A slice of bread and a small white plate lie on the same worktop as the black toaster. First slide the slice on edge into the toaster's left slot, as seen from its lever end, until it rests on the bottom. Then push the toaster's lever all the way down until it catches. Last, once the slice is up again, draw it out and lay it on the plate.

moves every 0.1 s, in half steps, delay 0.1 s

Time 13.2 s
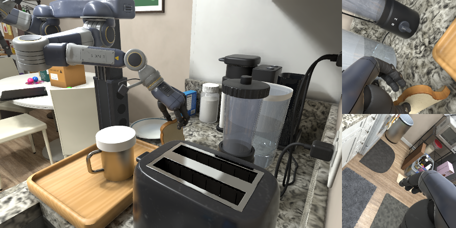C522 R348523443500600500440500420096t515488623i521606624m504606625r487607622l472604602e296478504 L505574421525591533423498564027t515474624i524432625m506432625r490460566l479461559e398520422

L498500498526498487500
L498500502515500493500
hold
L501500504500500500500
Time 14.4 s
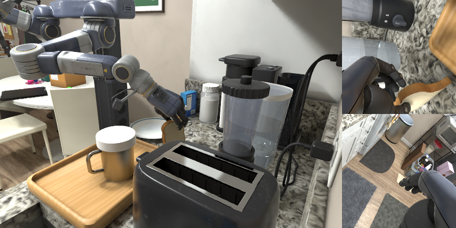C522 R348523443500600500440500420096t515488623i521606624m504606625r487607622l472604602e296478504 L505574421534581548423494564024t515472624i524434625m506434625r490460566l479461559e393526426

L498502509i500501500r500501500
L499500506t500497499i500502499m500502499r500500498l500499498
Lt500499500i499500500m500501500r500499500l501500500
Lt500497499i500501500m500502499r500499499l500500499
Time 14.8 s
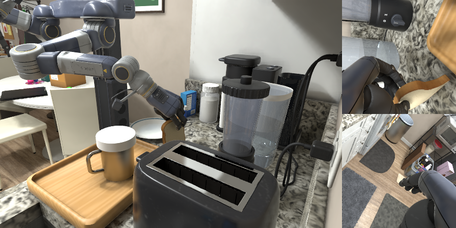C522 R348523443500600500440500420096t515488623i521606624m504606625r487607622l472604602e296478504 L504575421534581548423494564019t515469624i524436625m506436625r490460565l479461558e393526426

Lt500499501i500501501m500502501r500500501l500500501
Lt500497500i500504500m500504500
Li500504500
Lt500496499i500502499
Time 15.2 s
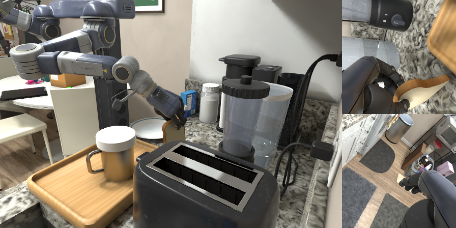C522 R348523443500600500440500420096t515488623i521606624m504606625r487607622l472604602e296478504 L504575421534581548423494564014t515467624i524438625m506439625r490460566l478461559e393526426

Lt500499500i500502500
Lt500498500i500501500m500501500r500500499
Lr500500497l501500498
Lt500498500i500501500m500502500
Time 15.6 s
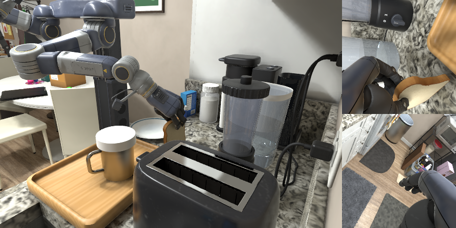C522 R348523443500600500440500420096t515488623i521606624m504606625r487607622l472604602e296478504 L504575421534581548423494564010t515465624i524440625m506441625r490460565l478461559e393526426

Lt500498500r500500497l501500497
Li500502500r500499498
Lt500498499m500502499l500499498
Lt500498499r500499499
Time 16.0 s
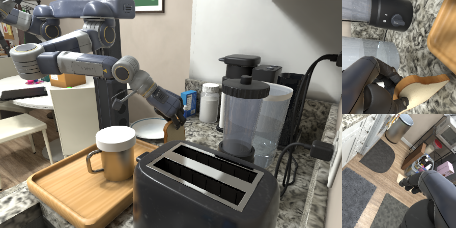C522 R348523443500600500440500420096t515488623i521606624m504606625r487607622l472604602e296478504 L504575421534581548423494564007t515464624i524441625m506442625r490459562l479461556e393526426

Lt500498499i500502499
hold
L501494504i500501500m500501500
L500476500
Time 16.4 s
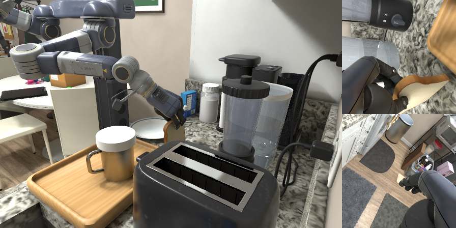C522 R348523443500600500440500420096t515488623i521606624m504606625r487607622l472604602e296478504 L504575421534581548423494564005t516463623i524443625m506443624r490459561l479460555e393526426

L502458498
L502450491500504500500
L502448487500508500500
L500450480500516500500
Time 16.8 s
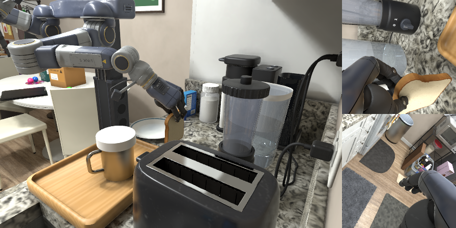C522 R348523443500600500440500420096t515488623i521606624m504606625r487607622l472604602e296478504 L505566419535581547425494566005t516463623i524442625m506443625r490459561l479460555e393522425

L501452471500524500500
L499452464500530500500
L498454460500534500500
L496456460500536500500
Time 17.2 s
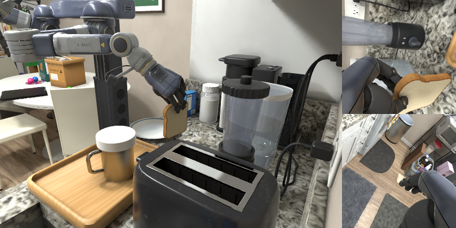C522 R348523443500600500440500420096t515488623i521606624m504606625r487607622l472604602e296478504 L505555410545581538441494581005t516463623i524442625m506443625r490459561l479460555e393511423

L496456460500536500500e503472495
L496456458498536498500
L494456458498536500500
L492456459500536500500
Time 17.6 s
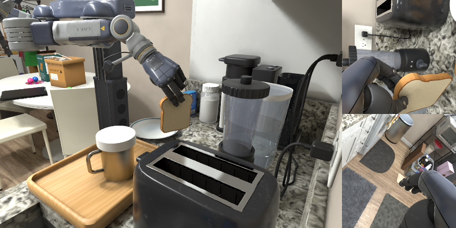C522 R348523443500600500440500420096t515488623i521606624m504606625r487607622l472604602e296478504 L504545400554581524466494594005t516462623i524442625m506443625r490459561l479460555e395504423

L492458459500536500500
L492458457500536500500
L490456457498534500500
L489458455498534500500
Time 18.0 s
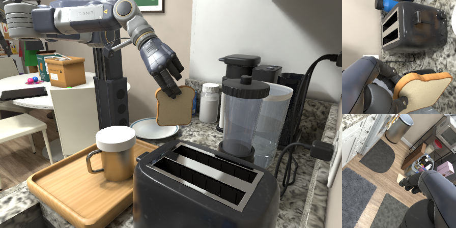C522 R348523443500600500440500420096t515488623i521606624m504606625r487607622l472604602e296478504 L502536389558581509492494600005t516462623i524442625m506443625r490459561l479460555e398497422

L491460455500536500500
L493464453500534500500
L494468450498532500500
L494474448500532500500
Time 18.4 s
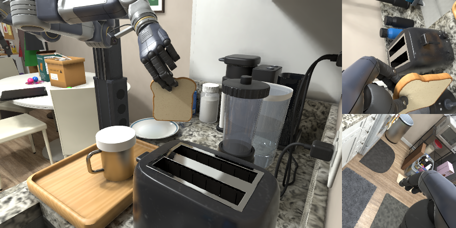C522 R348523443500600500440500420096t515488623i521606624m504606625r487607622l472604602e296478504 L500529378559581496515494599005t516462623i524442625m506443625r490459561l479460555e403491421

L496478446500530500500
L497484442498528500500
L499486441498528500500
L500490439500526502500
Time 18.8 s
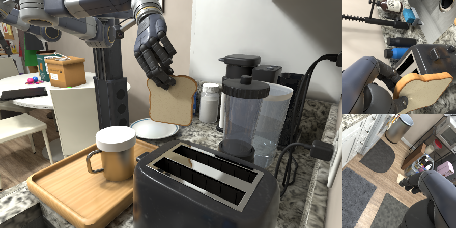C522 R348523443500600500440500420096t515488623i521606624m504606625r487607622l472604602e296478504 L499525363556581481539494592005t516462623i524443625m506443625r490459561l479460555e413487419

L500490439500526500500
L500490439498526500500e551510492
L501490443498524500500e553524490
L499494465498516500500e535522493
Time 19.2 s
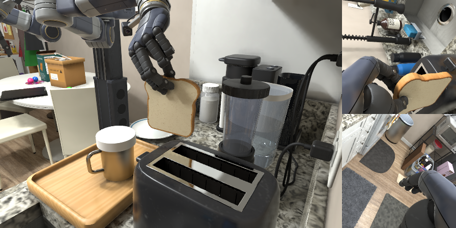C522 R348523443500600500440500420096t515488623i521606624m504606625r487607622l472604602e295478504 L499524350552581472554494584005t516462623i524443625m506443625r490459561l479460555e421488418

hold
hold
hold
hold
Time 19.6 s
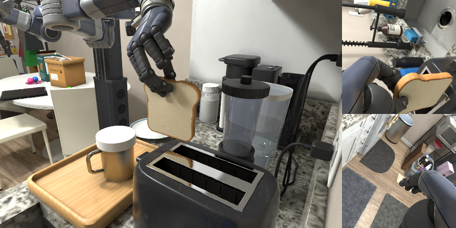C522 R348523443500600500440500420096t515488623i521606624m504606625r487607622l472604602e295478504 L499523347550581469558494581005t516462623i524443625m506443625r490459561l479460555e425490417

hold
hold
hold
hold
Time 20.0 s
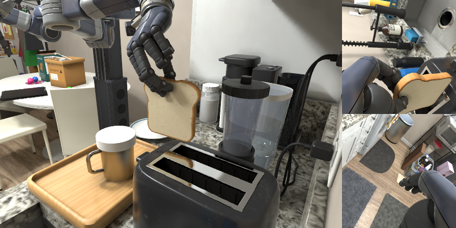C522 R348523443500600500440500420096t515488623i521606624m504606625r487607622l472604602e295478504 L499523347550581469558495581005t516462623i524443625m506443625r490459561l479460555e425490417

hold
hold
hold
hold
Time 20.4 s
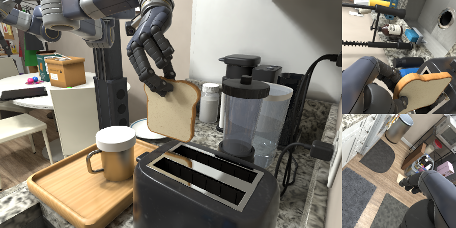C522 R348523443500600500440500420096t515488623i521606624m504606625r487607622l472604602e295478504 L499523347550581469558495581005t516462623i524443625m506443625r490459561l479460555e425490417

hold
hold
hold
hold
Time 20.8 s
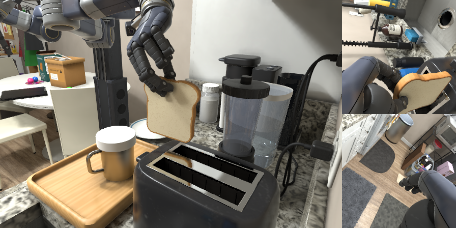C522 R348523443500600500440500420096t515488623i521606624m504606625r487607622l472604602e295478504 L499523347550581469558495581005t516462623i524443625m506443625r490459561l479460555e425490417

hold
hold
hold
hold
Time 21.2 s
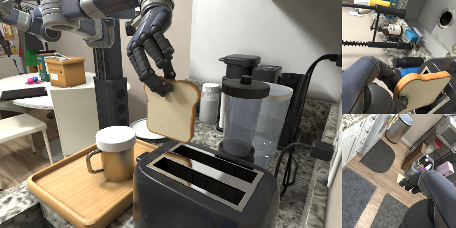C522 R348523443500600500440500420096t515488623i521606624m504606625r487607622l472604602e295478504 L499523347550581469558495581005t516462623i524443625m506443625r490459561l479460555e425490417

hold
hold
hold
hold
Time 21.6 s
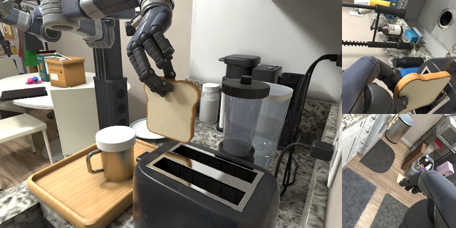C522 R348523443500600500440500420096t515488623i521606624m504606625r487607622l472604602e295478504 L499523347550581469558495581005t516462623i524443625m506443625r490459561l479460555e425490417

hold
L520498490500508500500e540518496
L540500474500516500500e577524499
L548506472500518500500e591524505
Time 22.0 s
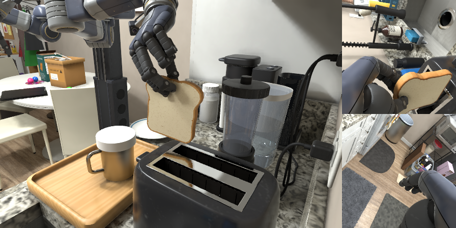C522 R347523443500600500440500420096t515488623i521606624m504606625r487607622l472604602e295478504 L503523343549581467563494577005t516462623i524443625m506443625r490459561l479460555e434493417

L544506475498516500500e584520512
L537506479498510500500
L529502480498506500500
L525500481
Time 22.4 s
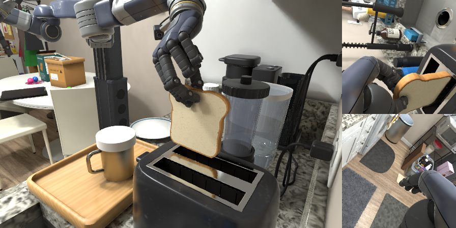C522 R348523443500600500440500420096t515488623i521606624m504606625r487607622l472604602e295478504 L511525338545581463569494572005t516462623i524443625m506443625r490459561l479460555e447495418

L522500486
L513500495
hold
hold
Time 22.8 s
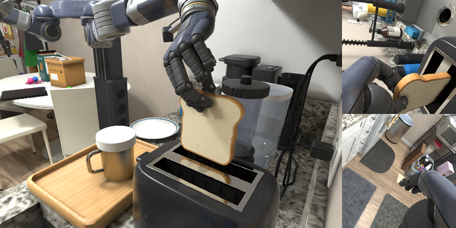C522 R348523443500600500440500420096t515488623i521606624m504606625r487607622l472604602e295478504 L515526335545581462569495572005t516462623i524443625m506443625r490459561l479460555e458495422

L496498503
hold
hold
hold
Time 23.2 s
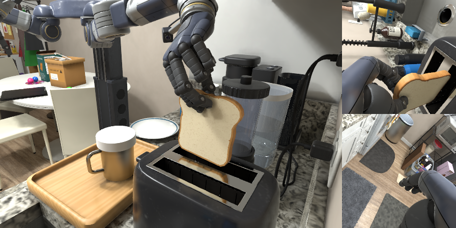C522 R348523443500600500440500420096t515488623i521606624m504606625r487607622l472604602e295478504 L514526334545581462570495572005t516462623i524443625m506443625r490459561l479460555e458495422

hold
L499496506
hold
L497496507
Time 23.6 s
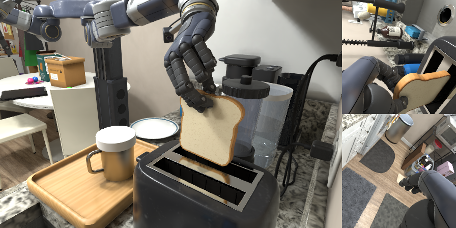C522 R348523443500600500440500420096t515488623i521606624m504606625r487607622l472604602e295478504 L515526335545581462570495572005t516462623i524443625m506443625r490459561l479460555e458495422

hold
hold
hold
hold
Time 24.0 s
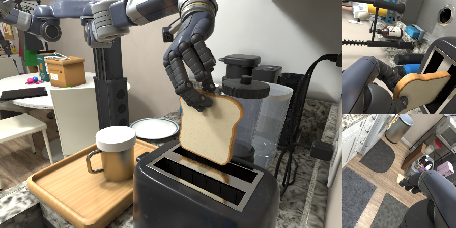C522 R348523443500600500440500420096t515488623i521606624m504606625r487607622l472604602e295478504 L514526335545581462570495572005t516462623i524443625m506443625r490459561l479460555e458495422

hold
hold
L499500506500498498500
L499504506499496496500
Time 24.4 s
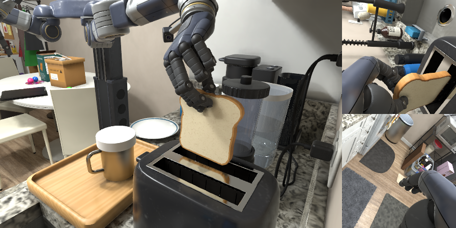C522 R348523443500600500440500420096t515488623i521606624m504606625r487607622l472604602e295478504 L514526335545581462569495572005t516462623i524443625m506443625r490459561l479460555e458495422

L497504507497496496500
L500506508497496496500
L499512506
L499518506500498498500
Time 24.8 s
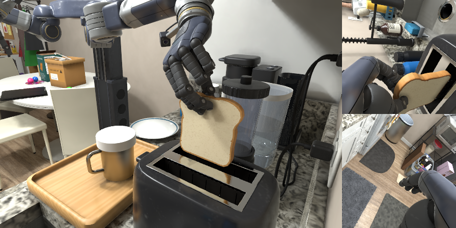C522 R348523443500600500440500420096t515488623i521606624m504606625r487607622l472604602e295478504 L515528336549579462567494574005t516462623i524443625m506443625r490459561l479460555e452497420

L499522504
L499524504
L499528504
L499534504
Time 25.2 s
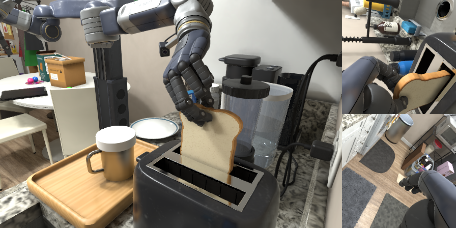C522 R348523443500600500440500420096t515488623i521606624m504606625r487607622l472604602e295478504 L515533336549579463567494574005t516462623i524443625m506443625r490459561l479460555e451499419

L499536504
L499536504
L498536502
L499534504
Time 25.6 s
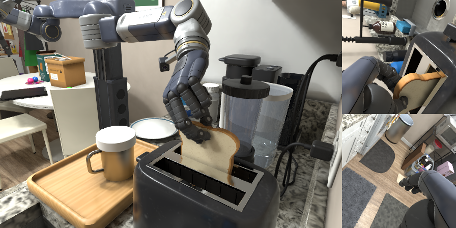C522 R348523443500600500440500420096t515488623i521606624m504606625r487607622l472604602e295478504 L515542336549579463567494574005t516462623i524443625m506443625r490459561l479460555e449503418

L499520504
L499504504
hold
hold
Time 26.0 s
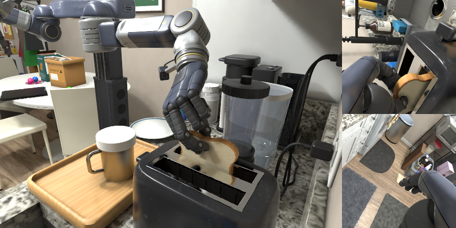C522 R348523443500600500440500420096t515488623i521606624m504606625r487607622l472604602e295478504 L515546336549579463567494574005t516462623i524443625m506443625r490459561l479460555e449506418

hold
Lt500500501m500499500r500500501l500500501
Lt499504501i500497500m500496500r500500502l500500502
Lt499506501i500495500m500494501r499500503
L499496504l500500502
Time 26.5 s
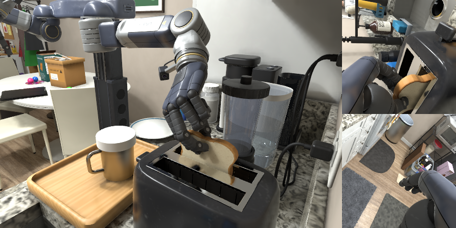C522 R348523443500600500440500420096t515488623i521606624m504606625r487607622l472604602e295478504 L515546336549579463567494574011t515466624i524440625m506440625r490459563l479460557e449506418

Lr500500502
Lt500504500i500496500m500497500r500500502
Lm500497500l500501501
Lr500501501
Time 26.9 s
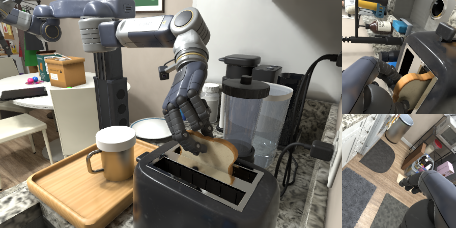C522 R348523443500600500440500420096t515488623i521606624m504606625r487607622l472604602e295478504 L515546336549579463567494574019t515470624i524436625m506436625r490459565l478460558e449506418

hold
L499494504t500501500l501500501
L490478510
L481462516
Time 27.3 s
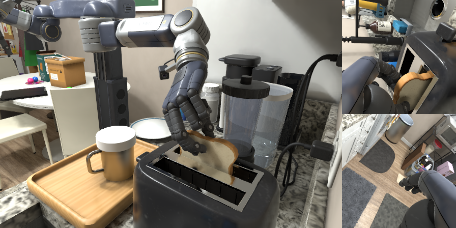C522 R348523443500600500440500420096t515488623i521606624m504606625r487607622l472604602e295478504 L514545336549579463567494574022t515472624i524435625m506435626r490460566l479461559e449505418

L475460517501506496500
L475468517503510493500t501499500m500501500
L473480518506518489500i500501500
L471488516507526482500i500499500
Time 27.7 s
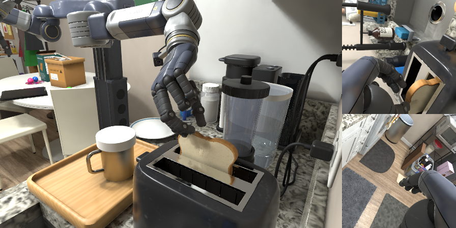C522 R348523443500600500440500420096t515488623i521606624m504606625r487607622l472604602e295478504 L508537339550577460572489569022t515471624i524435625m506435626r490460566l479461560e441502416

L470494514508528480500t500495499i500502500m500502499l500500499
L472498516508528480500t500498500m500502500l500501500
L472500516508528480500t500497499i500501500m500502499
L472500516510528480500t500500501i500502500m500501500
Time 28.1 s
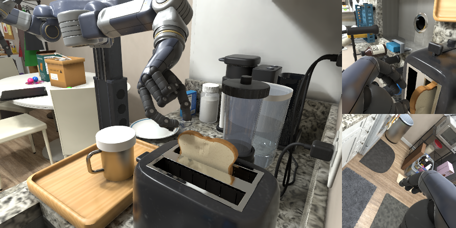C522 R348523443500600500440500420096t515488623i521606624m504606625r487607622l472604602e295478504 L502537342552571453582473551017t515468624i524436625m506437625r490460566l479461560e435502416

L472498516511528482500t500498500i500501500m500501500
L474498515511526482500t500500501i500502500
L476500515510526480500t500497499m500502500l500499500
L474500513512526479500t500499500i500502500
